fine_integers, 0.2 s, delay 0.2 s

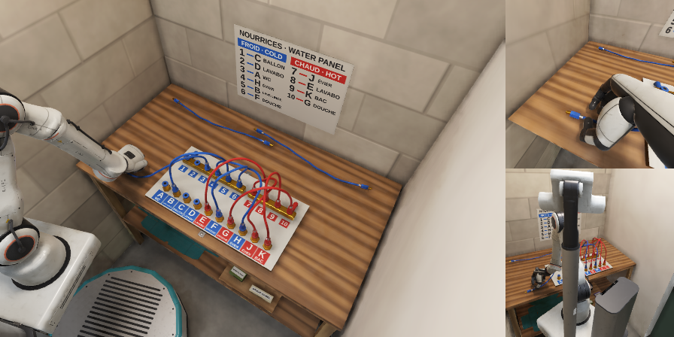R 517 8 37, 3 48 -88, 97 -24 -10, 9, tips 24 45 155, 25 89 157, 8 61 105, -14 57 94, -31 55 85. Base. Camera -137 -713 1124, 58 14 -80, 24 -97 0
51656,768,3691,-21650,-16508,-4542,931,2417,4474,15496,2477,8942,15696,848,6128,10514,-1416,5682,9389,-3068,5500,8477,0,0,0

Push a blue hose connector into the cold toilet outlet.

51794,1365,3323,-21632,-16514,-4552,954,2332,4450,15502,2452,8885,15703,830,6157,10557,-1424,5682,9403,-3002,5494,8427,17,-27,0
